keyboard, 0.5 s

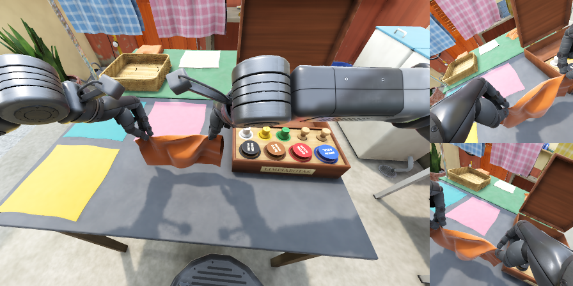R -10 300 284, -30 95 2, 7 0 100, 0, tips 15 40 123, 17 55 125, 7 45 62, -10 43 56, -22 42 51. L -181 310 300, 25 97 -1, -8 1 -100, 0, tips 16 -34 123, 24 -46 124, 4 -44 122, -10 -43 56, -22 -41 51. Base. Head 5 42. Camera 1283, -1 76 64, 100 1 0

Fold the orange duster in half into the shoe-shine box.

R> d1 r5 w2 L> r10 w1
